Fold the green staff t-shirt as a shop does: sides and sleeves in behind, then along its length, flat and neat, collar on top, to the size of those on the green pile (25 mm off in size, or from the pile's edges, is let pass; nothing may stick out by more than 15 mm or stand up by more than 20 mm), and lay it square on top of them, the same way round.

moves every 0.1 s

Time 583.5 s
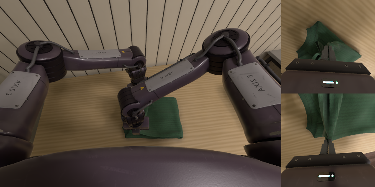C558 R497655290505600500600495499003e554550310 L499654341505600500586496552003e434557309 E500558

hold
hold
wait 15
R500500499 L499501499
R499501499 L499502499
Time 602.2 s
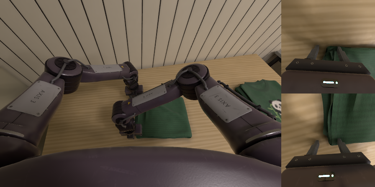C558 R492682290514599500599486499062e542574305 L494682351514599500599486499062e441569308 E500558

R501501500 L501500499
R501501499
hold
R500501499 L500500499
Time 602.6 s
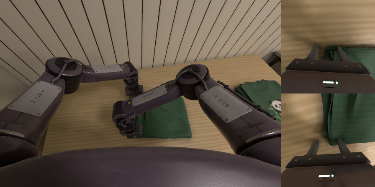C558 R492682290514599500599486499062e542574305 L494682351514599500599486499062e442569308 E500558

hold
R501501499
R501501499 L500501499
hold
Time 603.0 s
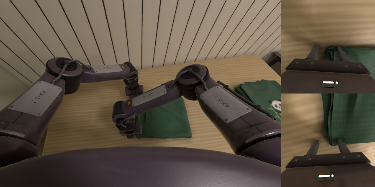C558 R492682290514599500599486499063e542574305 L494682352514599500599486499062e442570308 E500558

R501502499
hold
hold
R501501499500500500495 L500500499500500500495
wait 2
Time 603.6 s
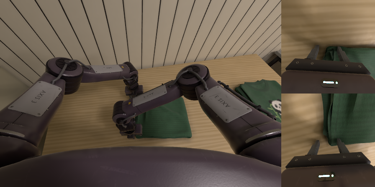C558 R492683290513599500599487499058e543574305 L494682352514599500599486499062e442570308 E500558

R501502499
hold
L500501499
R501501499500500500495 L500501499500500500495
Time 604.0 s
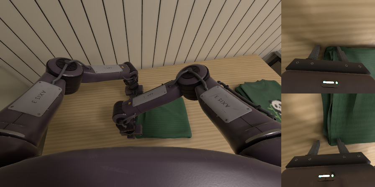C558 R492683290513599500599487499053e542574305 L494682352514599500599486499052e442570308 E500558

R502502499500500499500 L501500499
R503501499500500499494 L502500499500500500495
R504502499500500499500 L503500499500500499500
R504501499500500498495 L502501498501500499495
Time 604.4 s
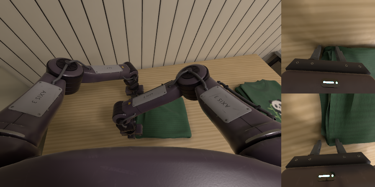C558 R493683290515599500599485499042e542574305 L496682352516599500599484498042e442570308 E500558

R504501499 L503500498501500499500
R504501499500500498496 L502500499500500499496
R505501499 L503500499500500498500
R504501499500500498496 L503500499500500498494
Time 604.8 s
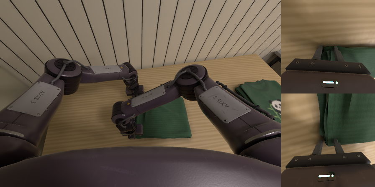C558 R494683290518598500598482499034e542574305 L497682352519598500598481499033e441570307 E500558

R504501499500500498500 L503500499500500498500
R503501499500501498496 L502500499500500499496
R504501499500500497500 L502500498500500498500
R504501499500500497494 L502500499500500498496
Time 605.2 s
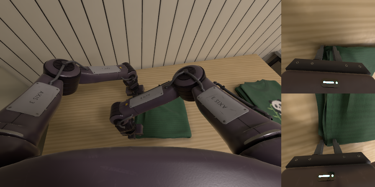C558 R495683290522598500598478499025e540575304 L498682351522598500598478499026e440571307 E500558

R505501499 L503500499500500498500
R503501499500500498496 L503500499500500497495
R504501499500500496500 L503500498500500497500
R503501499499500496496 L503501498500500497496
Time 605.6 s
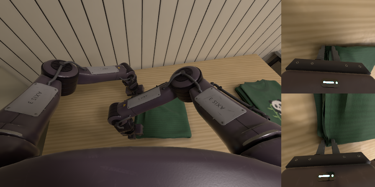C558 R496682290526597500597474498018e538575303 L499682352526597500597474499018e438571307 E500558

R503500499 L503500498500500497500
R504500499500500499492 L503500498500500498492
R504501499 L504500499
R504501499500500499496 L504501498500500500495
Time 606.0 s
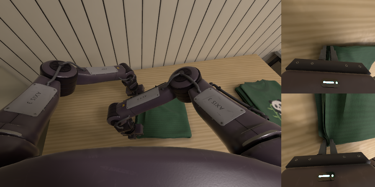C558 R497682290528596500596472499008e537575303 L500682352529596500596471499008e437572307 E500558

R505500499 L503501498
R504501500500500500497 L502501498500500501497
hold
R502501500
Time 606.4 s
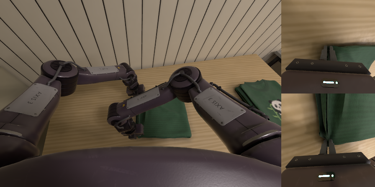C558 R498682290528596500596472499005e537575303 L500681352528596500596472499007e438572307 E500558

hold
R501502500500501500497 L500502498500500500497
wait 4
L499502498
hold
hold
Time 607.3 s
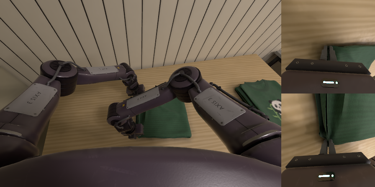C558 R498682290529596500596471498005e537575303 L500681352529596500596471499006e437572307 E500558

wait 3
R502500500500500501500 L500501498
R503499500 L500500498500500501500
R503497500500500502500 L501497499500500502500
R504494499500500503500 L503495499500501503500
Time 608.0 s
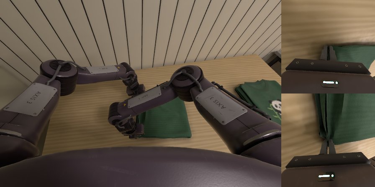C558 R498681290527596500596473499005e539574304 L501680352528596500596472499006e438571307 E500558

R505492499500500503500 L504493498500501503500
R505490499500500503500 L505491498501500503500
R505489499500500503500 L506489499501500503500
R505489499500500503500e510486506 L505489499500500503500
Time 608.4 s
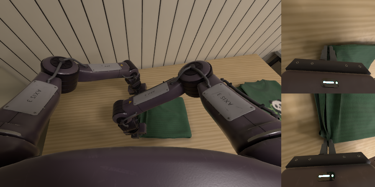C558 R500677289522597500597478499005e544571306 L502677351523597500597477498006e440568308 E500558

R505490499500500503500e507483506 L504489499500500503500
R505490499500500502500e508486505 L505489499500500503500
R505491499500500502500e510489504 L505491498500500503500
R504492499500500502500e510492503 L503493498500500502500
